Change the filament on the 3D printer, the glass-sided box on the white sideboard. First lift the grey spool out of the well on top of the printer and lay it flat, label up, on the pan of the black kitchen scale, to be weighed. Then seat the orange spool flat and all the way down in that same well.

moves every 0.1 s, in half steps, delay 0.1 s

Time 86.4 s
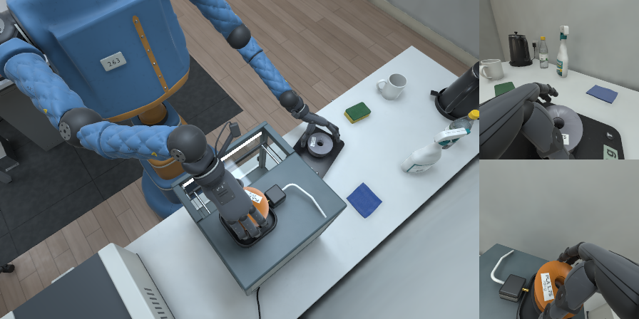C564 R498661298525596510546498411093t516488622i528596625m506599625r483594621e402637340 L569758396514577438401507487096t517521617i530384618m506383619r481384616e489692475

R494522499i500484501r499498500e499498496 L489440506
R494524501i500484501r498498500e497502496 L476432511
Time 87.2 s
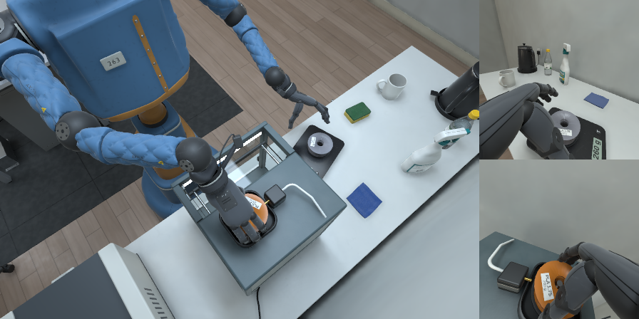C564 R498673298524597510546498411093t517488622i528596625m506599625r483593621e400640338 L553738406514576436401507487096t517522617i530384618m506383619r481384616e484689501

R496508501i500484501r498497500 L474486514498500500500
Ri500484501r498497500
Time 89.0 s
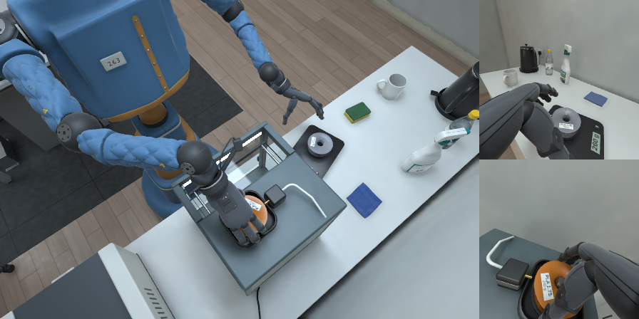C564 R498675298524597510546498411096t517485621i528598625m506601625r483595621e400641338 L550737408514575436401507487096t517522617i530384618m506383619r481384616e483689504

Rt500494496i500503500m500507500r499507500
Rt500496498i501510498m500508499r499508500
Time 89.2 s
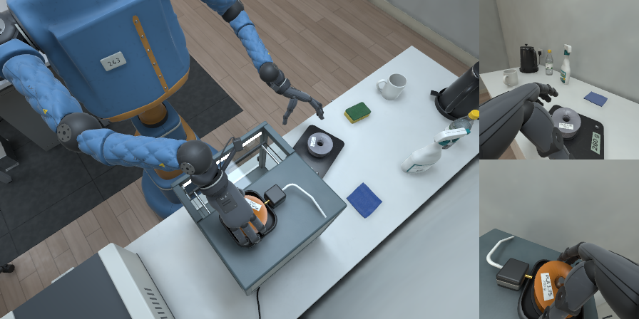C564 R498675298524597510546498411096t517482619i529601625m506605625r483600621e400641338 L550737408514575436401507487096t517522617i530384618m506383619r481384616e483689504

R496498501t500499500r499509499
Rt500502502r499508499
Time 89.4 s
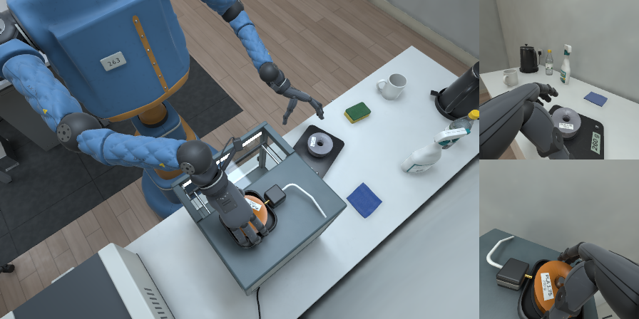C564 R498675298524597510546498411096t517481619i529607623m506609624r482604621e400641338 L550737408514575436401507487096t517522617i530384618m506383619r481384616e483689504

R496494503t500504502
R496480501
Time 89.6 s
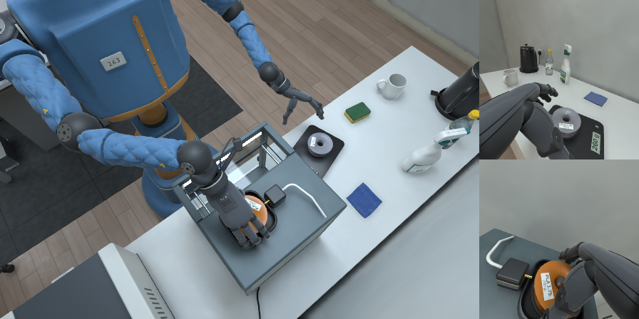C564 R498675298524597510546498411096t517483620i529608623m506609624r482608620e400641338 L550737408514575436401507487096t517522617i530384618m506383619r481384616e483689504

R496464501
R495446503
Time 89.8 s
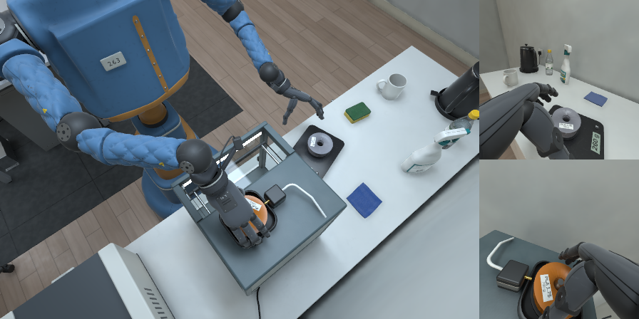C564 R498671298524597510546498411096t517485621i529608623m506609624r482609620e400639338 L550737408514575436401507487096t517522617i530384618m506383619r481384616e483689504

R489434506
R476432511504500491500
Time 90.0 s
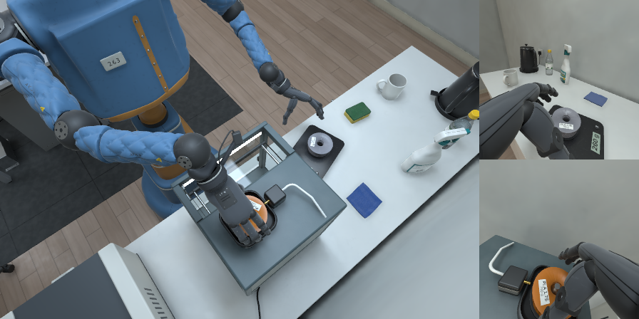C564 R497664299524597510546498411096t517485621i529608623m506609624r482609620e400636337 L550737408514575436401507487096t517522617i530384618m506383619r481384616e483689504

R461440520509500482500
R444456528511498473500e425540452 L496496499
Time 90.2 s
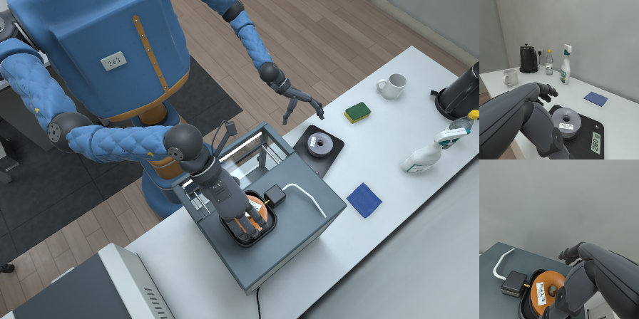C564 R494658301530594512546497411096t517485621i529608623m506610624r482609620e394638333 L550737408514575436401507487096t517522617i530384618m506383619r481384616e483689504

R436466534512498469500
R437476533512498471500
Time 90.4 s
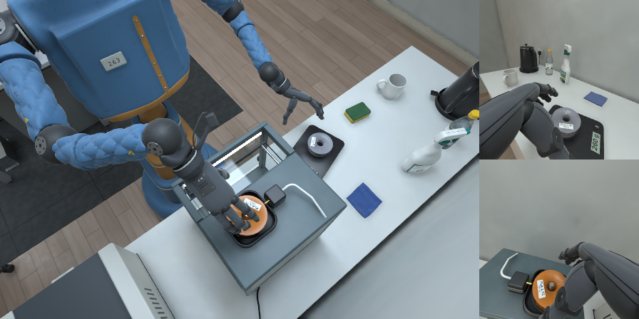C564 R488654304541590516546495411096t517485621i529608623m506610624r482609620e384644328 L550737408514575436401507487096t517522617i530384618m506383619r481384616e483689504

R447478531511498473500
R458482525510498478500
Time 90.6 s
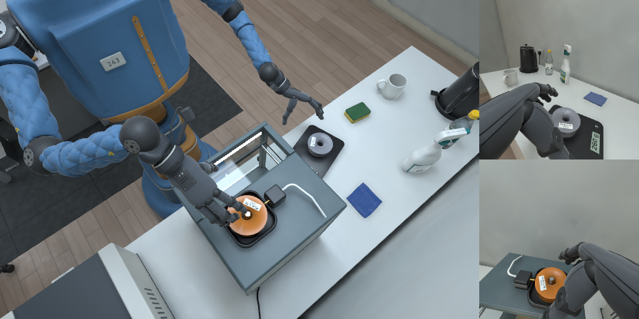C564 R482651308550584519546493411096t517485621i529608623m506610624r482609620e377649326 L549737408514575436401507487096t517522617i530384618m506383619r481384616e483689504

R467488519507498484500
R482494512505498493500
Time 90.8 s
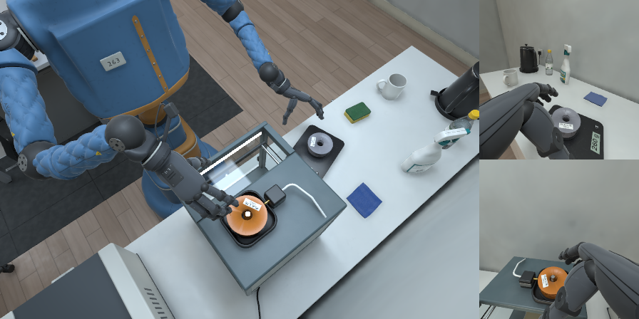C564 R479650310555581522546493411096t517485621i529608623m506610624r482609620e373653326 L550737408514575436401507487096t517522617i530384618m506383619r481384616e483689504

R493496504
hold
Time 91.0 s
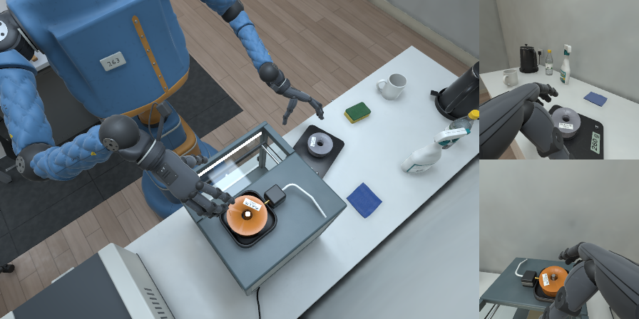C564 R479650310556580523546493411096t517485621i529608623m506610624r482609620e372653325 L550737408514575436401507487096t517522617i530384618m506383619r481384616e483689504

hold
hold
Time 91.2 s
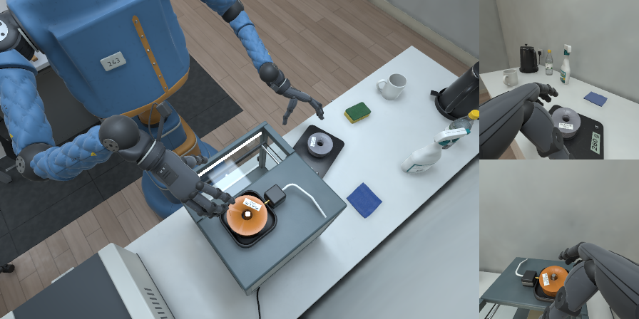C564 R479650310556580523546493411096t517485621i529608623m506610624r482609620e372653325 L550737408514575436401507487096t517522617i530384618m506383619r481384616e483689504

hold
hold
R498498502
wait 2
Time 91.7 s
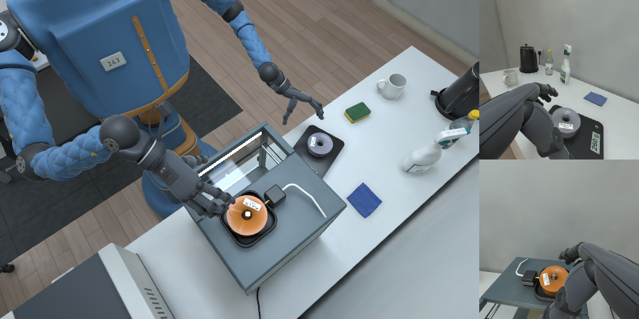C564 R479650310556580523546493412096t517485621i529608623m506610624r482609620e372653326 L550737408514575436401507487096t517522617i530384618m506383619r481384616e483689504

R496498501
hold
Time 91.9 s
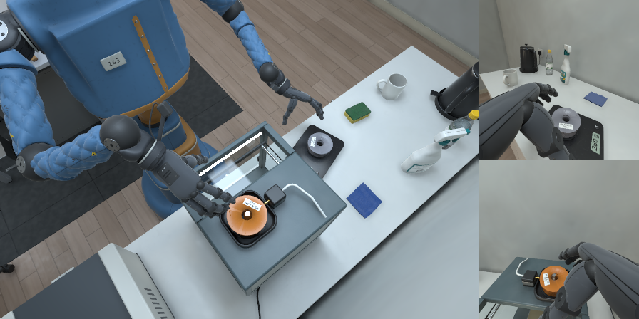C564 R479650310556580523546493411096t517485621i529608623m506610624r482609620e372653326 L550737408514575436401507487096t517522617i530384618m506383619r481384616e483689504

hold
hold
